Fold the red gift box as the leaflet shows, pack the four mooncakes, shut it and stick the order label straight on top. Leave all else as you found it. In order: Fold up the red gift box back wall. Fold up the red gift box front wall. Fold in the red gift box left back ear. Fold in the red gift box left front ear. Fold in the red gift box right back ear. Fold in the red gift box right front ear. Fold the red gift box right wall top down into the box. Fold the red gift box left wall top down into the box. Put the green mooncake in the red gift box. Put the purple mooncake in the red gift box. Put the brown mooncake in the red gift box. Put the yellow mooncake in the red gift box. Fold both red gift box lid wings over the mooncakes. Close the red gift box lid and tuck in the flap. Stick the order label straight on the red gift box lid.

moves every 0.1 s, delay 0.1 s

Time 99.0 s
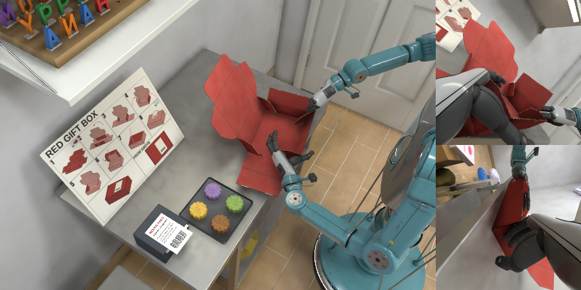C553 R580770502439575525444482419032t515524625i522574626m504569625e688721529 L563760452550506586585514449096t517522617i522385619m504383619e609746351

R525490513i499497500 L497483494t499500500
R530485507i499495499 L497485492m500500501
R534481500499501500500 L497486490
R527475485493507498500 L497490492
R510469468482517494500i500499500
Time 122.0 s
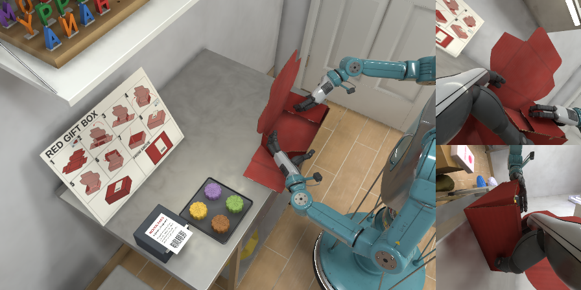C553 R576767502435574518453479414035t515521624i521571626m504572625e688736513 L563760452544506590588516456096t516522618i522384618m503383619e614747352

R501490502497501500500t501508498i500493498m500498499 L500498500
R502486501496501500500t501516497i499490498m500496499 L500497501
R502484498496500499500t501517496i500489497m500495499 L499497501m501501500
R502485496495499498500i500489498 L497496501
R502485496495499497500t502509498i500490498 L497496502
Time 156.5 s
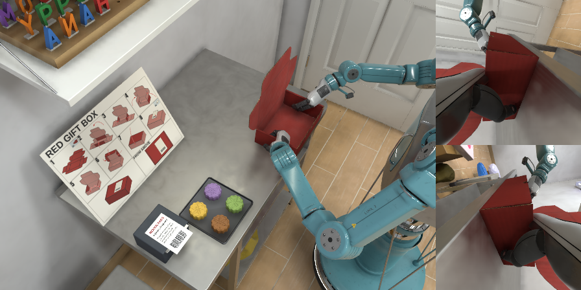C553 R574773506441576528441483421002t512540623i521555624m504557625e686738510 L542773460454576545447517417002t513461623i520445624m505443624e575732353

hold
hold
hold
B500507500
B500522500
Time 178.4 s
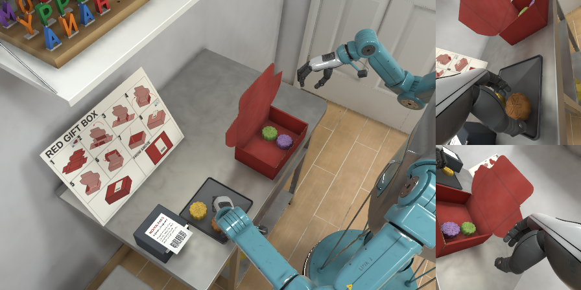C553 R578735496479598502403479508036t515521624i521572625m504572626e667738487 L501771384484599499518502402066t515494624i521412626m504413625e557715307

L500504500i500504500m500505500
Lt500496500i500504500m500505500
Lt500496500i500505500m500505500
Lt500496500i500505500m500505500
Lt500496500i500505500m500505500
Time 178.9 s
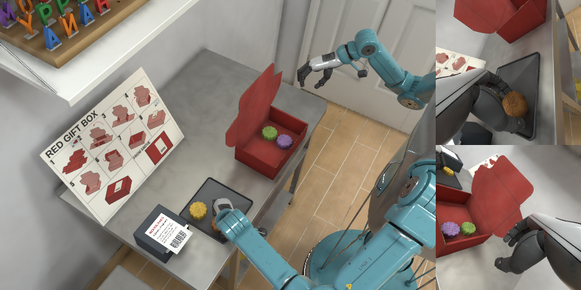C553 R578735496479598502403479508036t515521624i521572625m504572626e667738487 L501772384484599499518502402054t515488624i521419626m504420625e557715307

Lt500501500i500505500m500501500
Lt500497500i500501500
Lt501492499i500503499m500502499
Lt501487499i499505499m500504499
Li499507499
Lt500488499i499508499m500506499
L500497500t500488499i500509499
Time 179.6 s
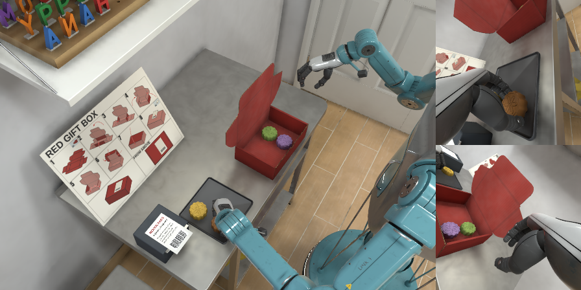C553 R578735496479598502403479508036t515521624i521572625m504572626e667738487 L501772384484599499518502402049t515486624i521421625m504422625e557715307

L500485500
L502470501
L510457507
L519451516500501500500
L521462533500509500500
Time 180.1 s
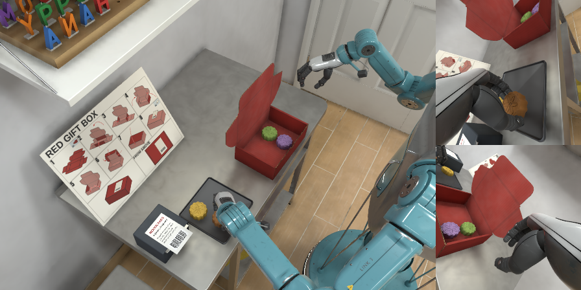C553 R578735496479598502403479508036t515521624i521572625m504572626e667738487 L503761385484599499518502402048t515485624i521423625m504423625e556711305

L519480549500517500500
L518490559500521500500
L519494561500521500500
L522497561500519500500
L525499560500516500500
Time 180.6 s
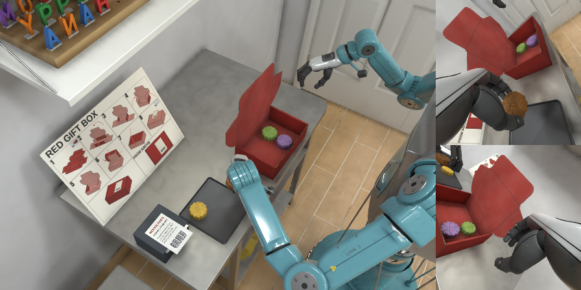C553 R578735496479598502403479508036t515521624i521572625m504572626e667738487 L514749411484599504490502401048t515485624i521423625m504423625e547715323

L526500560500515500500
L526501560501515500500
L526501560501515500500
L525504557500514500500
L520519541500509500500
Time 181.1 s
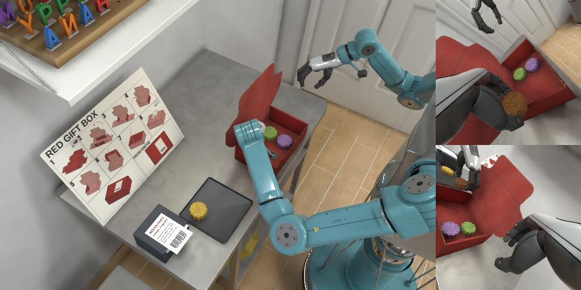C553 R578735496479598502403479508036t515521624i521572625m504572626e667738487 L527750443486599508461502408048t515485624i521423625m504423625e544718353

L514535524
L507545509
L501544502501500500500
L499535499
L500522500
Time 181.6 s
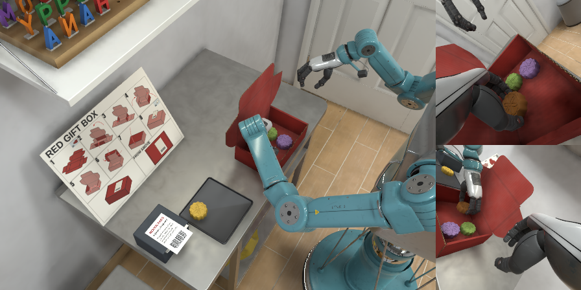C553 R578735496479598502403479508036t515521624i521572625m504572626e667738487 L534767456487599509453502411048t515485624i521423625m504423625e550722366

L500509500
L500503499
L500500499
hold
Lt500491499i500505500m500503500
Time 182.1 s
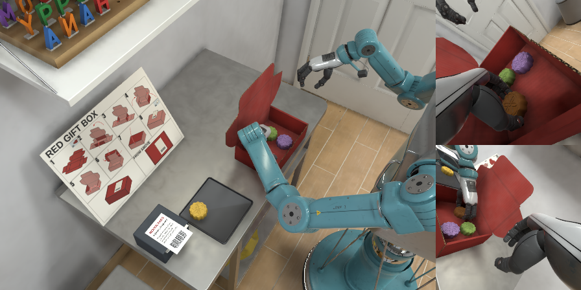C553 R578735496479598502403479508036t515521624i521572625m504572626e667738487 L534773456487599509453502412048t515485624i521423625m504423625e552724366

Lt500497500i500502500m500501500
L500500500t500501500i500499500m500499500
Lt500501500i500499500
Lt500502500i500498500m500498500
Lt500502500i500498500m500498500
Lt500505500i500495500m500494500
Lt500510500i500490500m500489500
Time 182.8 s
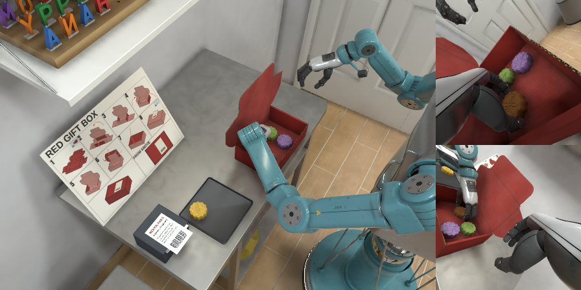C553 R578735496479598502403479508036t515521624i521572625m504572626e667738487 L534773456487599509453502412053t515488625i521420625m504421626e552724366

Lt500510500i500490500m500489500
Lt500506500i500493500
hold
hold
L500498500
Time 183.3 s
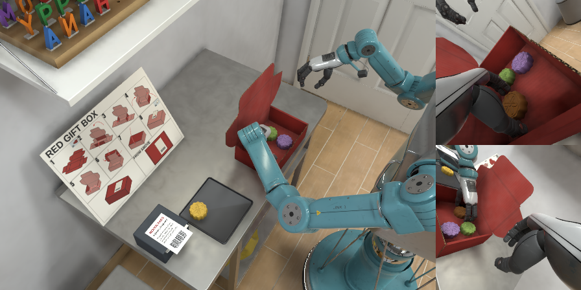C553 R578735496479598502403479508036t515521624i521572625m504572626e667738487 L534773456487599509453502412076t515499625i521408626m504408626e552724366

L500487500
L500473500
L500460500
L498455497500499500500
L488467481500495500500
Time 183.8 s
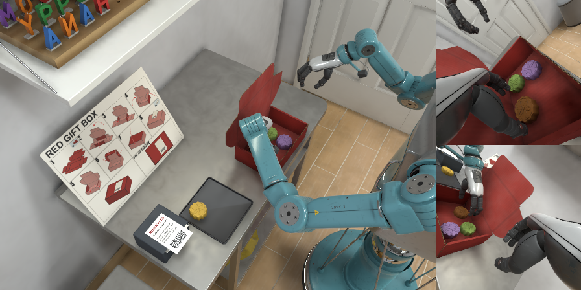C553 R578735496479598502403479508036t515521624i521572625m504572626e667738487 L533757455487599509454502411076t515499625i521408626m504408626e548720364

L478483464500491500500
L472494453500488499500
L469497450500487500500
L468498450499487500500
L468498450500487500500
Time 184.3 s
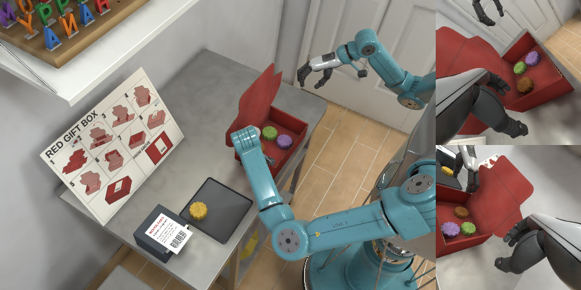C553 R578735496479598501403479508036t515521624i521572625m504572626e667738487 L521752435485599507471502404076t515499625i521408626m504408626e545719347

L468499450500487500500
L467500451499486500500
L462502456500483499500
L458505460500480500500
L459510464500481500500
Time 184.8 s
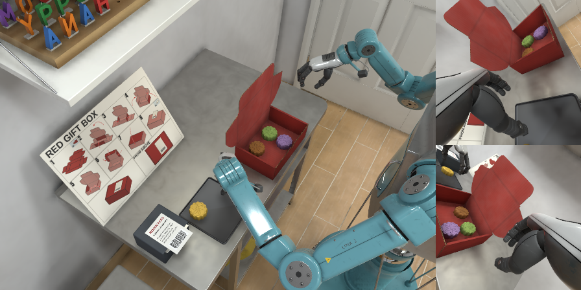C553 R578735496479598501403479508036t515521624i521572625m504572626e667738487 L502752409485599503499503400076t515499625i521408626m504408626e546716327

L462514468500485500500
L469523476499491500500
L478529484
L489521493
L496507498500500501500
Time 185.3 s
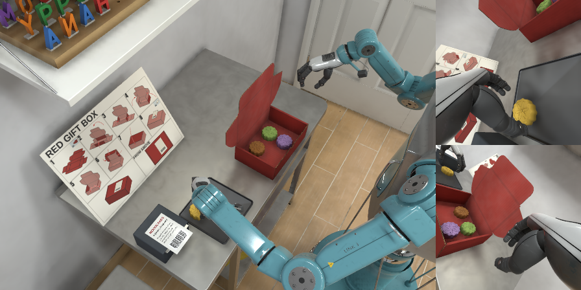C553 R578735496479598502403479508036t515521624i521572625m504572626e667738487 L485763395485599499518502402076t515499625i521408626m504408626e547716324

hold
L500500500
L500502500t500499500i500502500m500503500
L500509500t500496500i500504500m500505500
L499516500
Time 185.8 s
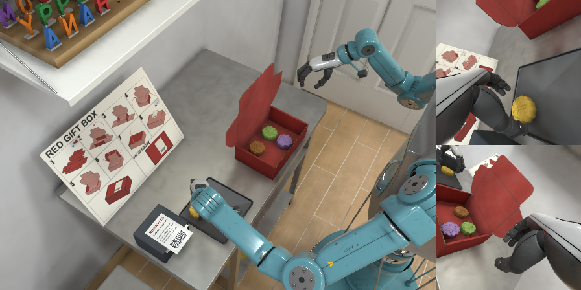C553 R578735496479598502403479508036t515521624i521572625m504572626e667738487 L485764395484599499518502402074t515498625i521409626m504410626e547716325

L498519500i500504500m500505500
L498518501t500497500i500504500m500505500
L500511500t500497500i500504500m500505500
L500504500t500496500i500504500m500505500
Li500505500m500505500
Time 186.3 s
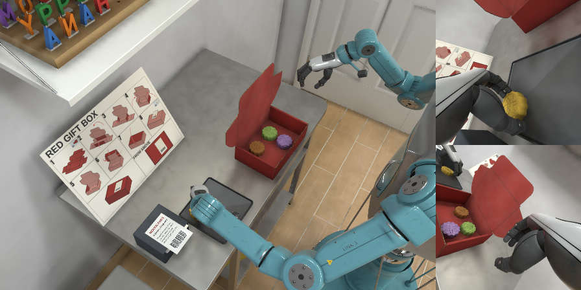C553 R578735496479598502403479508036t515521624i521572625m504572626e667738487 L484772395484599499518502402062t515493625i521415626m504418626e549719327

Lt500496500m500505500
Lt500496500i500505500m500506500
Lt500496500i500505500m500506500
Lt500501500i500505500m500501500
Li500506500
Lt500495500i500502500m500502499
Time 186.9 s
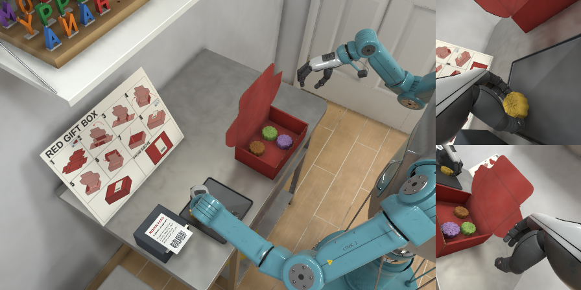C553 R578735496479598502403479508036t515521624i521572625m504572626e667738487 L484772395484599499518502402052t515491625i521423626m504424626e549719327

Lt501489499i500503499m500504499
Lt501485499i499505499m500505499
Lt501487499i499507499
L500497500t500487499i500509499m501507499
L500485500
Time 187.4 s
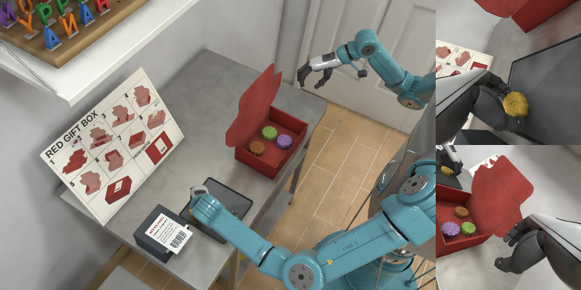C553 R578735496479598502403479508036t515521624i521572625m504572626e667738487 L484772395484599499518502402048t515488625i521424625m504426625e548719327

L502470501
L510456507
L521451514500502500500
L534463525500509500500
L543480535500517500500
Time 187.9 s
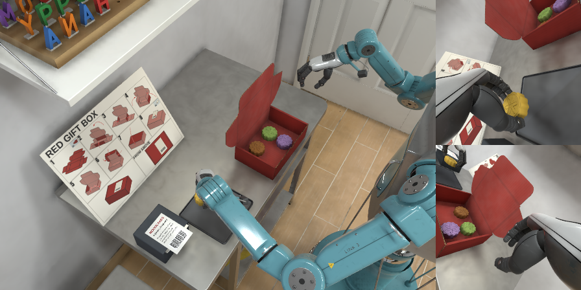C553 R578735496479598502403479508036t515521624i521572625m504572626e667738487 L490753400484599500515502401047t515488625i522425625m504426626e547714323

L548491541500521499500
L549494542500521499500
L551497542500519499500
L552500541500517500500
L551501541500515500500
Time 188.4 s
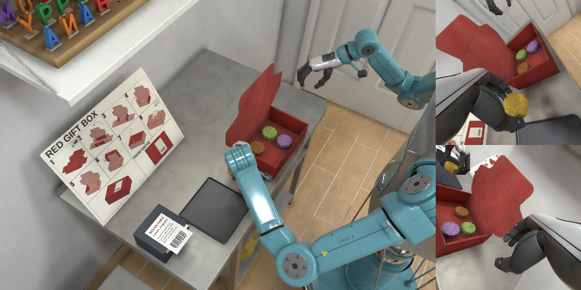C553 R578735496479598502403479508036t515521624i521572625m504572626e667738487 L517749422485599505480502402047t515488625i522425625m504426626e546717332

L551501540500515499500
L552501540500515499500
L549504539500514500500
L535519530501509500500t502487499i499506499
L520535520501504500500
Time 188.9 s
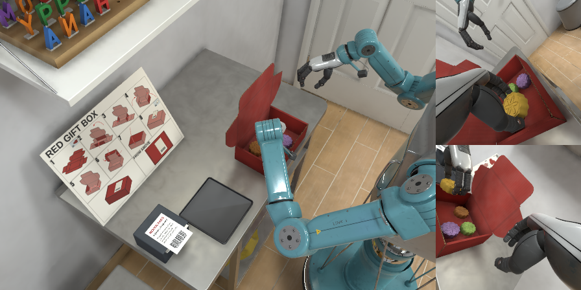C553 R578735496479598502403479508036t515521624i521572625m504572626e667738487 L545753444487599509454502411047t515488625i522425625m504426626e548723352

L508544509
L502544503
L500534500
L500521500
L500510499t499487499
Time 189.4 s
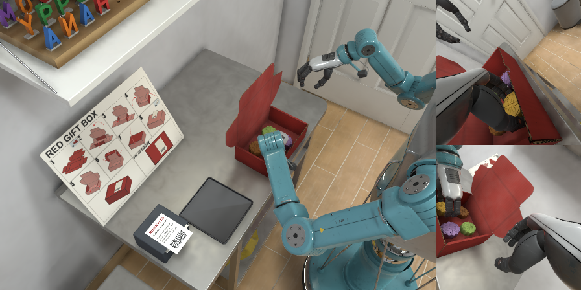C553 R578735496479598502403479508036t515521624i521572625m504572626e667738487 L547771447487599509453502412047t516488625i521425625m504427626e554728353

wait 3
Lt500490499i500505499m500504499
Lt500497500i500502500m500501500
Lt500501500i500499500m500499500
Lt500501500i500499500m500499500
Lt500502500i500498500m500498500
Lt500502500i500498500m500498500
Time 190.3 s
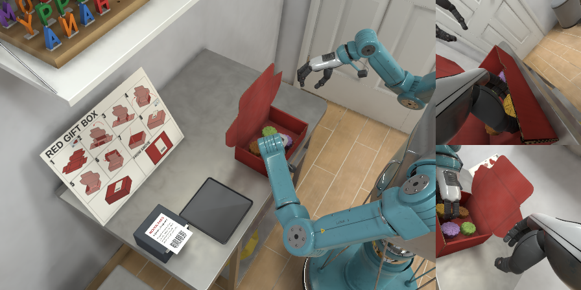C553 R578735496479598502403479508036t515521624i521572625m504572626e667738487 L547773446487599509453502412053t515491625i521423626m504424626e555729353

Lt500505500i500493500m500493500
Lt500509500i500488500m500486500
Li500488500m500486500
Lt500503500
R500498500 L500498500
R500488500 L500486501
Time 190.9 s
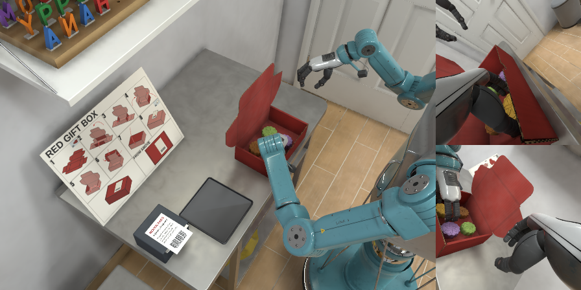C553 R578735496479598502403479508036t515521624i521572625m504572626e667738487 L547773446487599509453502412075t515499625i521410626m504409626e554729353

R498477499500501500500 L500474500t500499500
R488467492500506499500 L500468500
R477461484500511498500 L499467499
R469458480500514497500 L497468496500499500500
R466459480499515497500 L493471490501498500500
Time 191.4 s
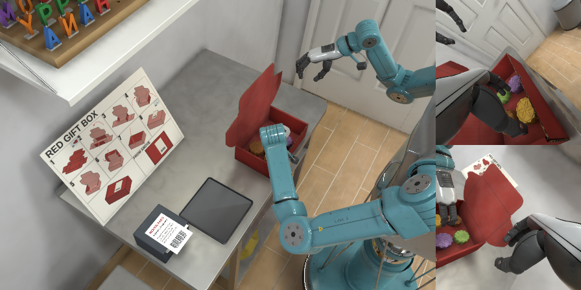C553 R573722492481598503403480516036t515521624i521572625m504572626e654733491 L547760447487599509453502412075t515498625i521409626m504408626e551726353

R460462480499514498500e443461503 L482475475503496502500
R453465480499513498500e452449511 L472479459504494504500
R450467481500512498500e457442511 L467481452505493504500
R451471481500512499500e462441505 L467482451506493505500
R453486480499510500500e470451498 L473484452510491509500
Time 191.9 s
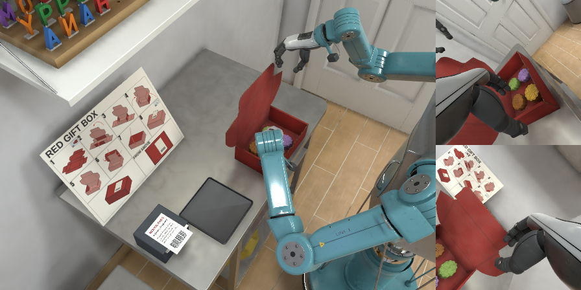C553 R548700481488599507410486542036t515521624i521572625m504572626e620703494 L534745428480597515462506408075t515498625i521409626m504408626e548719331

R457500481499507501500e478465493 L481486455512491512500
R474505488499504501500e489482494 L491491472508494509500
R491503496 L497497491503498504500
hold
hold
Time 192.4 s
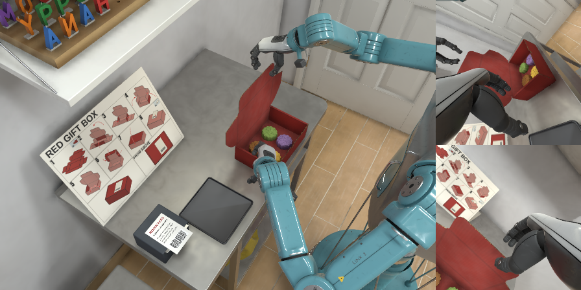C553 R534699475488599507415486551036t515521624i521572625m504572626e614693491 L526740414465590525470514406075t515498625i521409626m504408626e553715313

R499511500500499501500e504503505 L500500499
R498522501e508505508
R497526502500499500500e508508507
R497524502
R499515501
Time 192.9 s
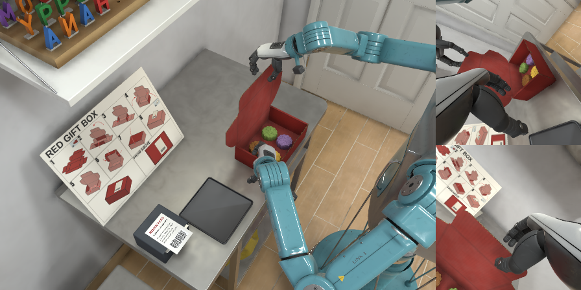C553 R533706475488599507415486550036t515521624i521572625m504572626e616695494 L526740414465591525470514406075t515498625i521409626m504408626e553715313

R500505500
hold
hold
Rt500503500i500497500m500497500
Rt500505500i500495500m500495500
Rt500505500m500495500
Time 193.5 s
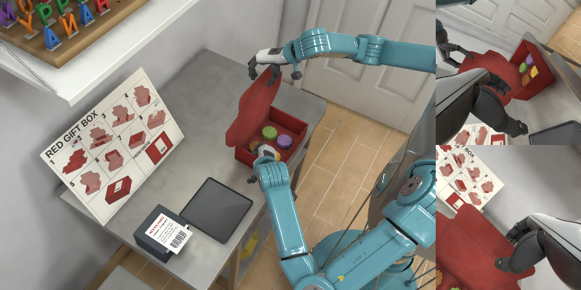C553 R533710475488599507415486550035t515522624i521572625m504572626e617697494 L526740414465591524470514406075t515498625i521409626m504408626e553716313

Rt500504500i500495500m500494500
Rt500504500i500495500m500494500
Rt500504500i500495500m500494500
Rt500504500i500495500m500494500
Rt500504500i500495500m500494500
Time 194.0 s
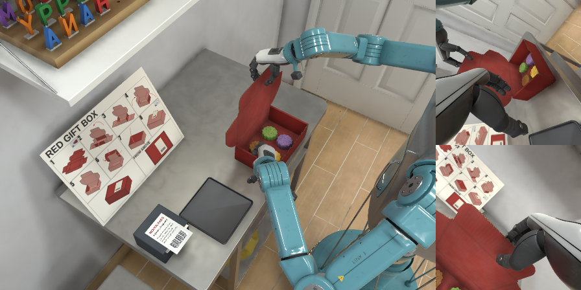C553 R533710475488599507415486550019t515529624i521563625m504562626e617697494 L526740414465591524470514406075t515498625i521409626m504408626e553716313

Rt500504500i500495500m500494500
Rt500504500i500495500m500494500
Rt500504500i500495500m500494500
Rt500504500i500494500
Rt500505500i500494500m500497499
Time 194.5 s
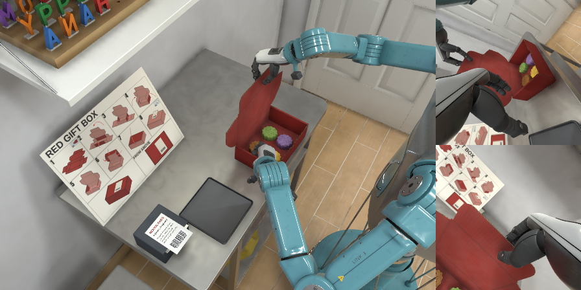C553 R533710475488599507415486550005t515535624i521556626m504553626e617697494 L526740414465591524470514406075t515498625i521409626m504408626e553716313

Rt500505500
Rt500502499i500497499m500498499
Rt501508497i500494497m500496498
Rt501513495i499490496m500494498
Rt501516494i499490495m500495497
